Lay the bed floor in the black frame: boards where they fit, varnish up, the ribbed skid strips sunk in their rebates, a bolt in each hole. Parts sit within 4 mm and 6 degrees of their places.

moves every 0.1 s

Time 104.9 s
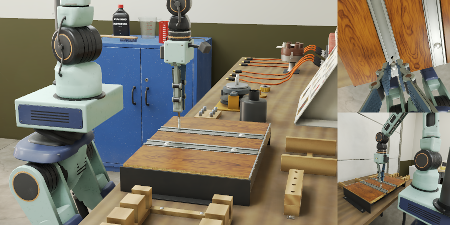C514 R509583614499600500473500404016e446452621

R501503503
R500504502
R500505501
R500505500
R500505499
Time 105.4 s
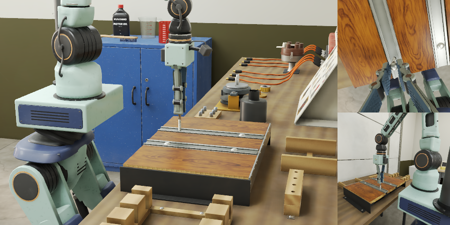C514 R509585615499600500473500404016e448452619

R500505500
R500505500
R500505500
hold
hold
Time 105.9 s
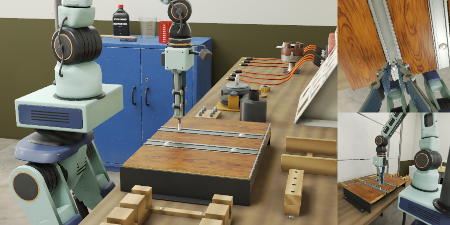C514 R509588615499600501473500404016e450452618

R500500500
hold
R500501500
R500507500
R500515500
R500520499
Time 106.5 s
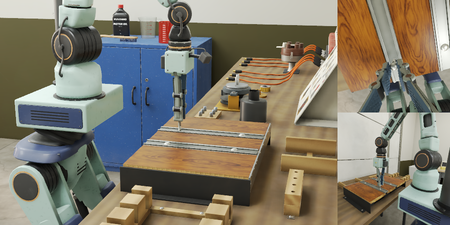C514 R509591615499600500473500404016e453453616

R500519499500499500511
R500512500
hold
hold
hold
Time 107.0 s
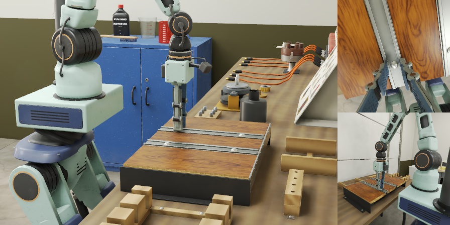C514 R509596615499600500474500404027e459454613

hold
R501494500
R502486500500501500533
R506478498
R511473497
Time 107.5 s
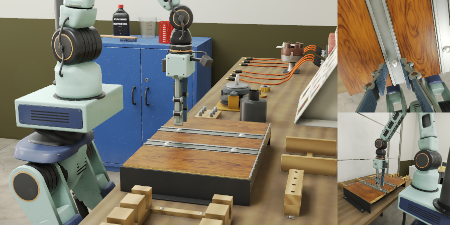C514 R510591614499600500473500404037e454453615

R518469495
R522466493
R521469494
R519472495
R514479496
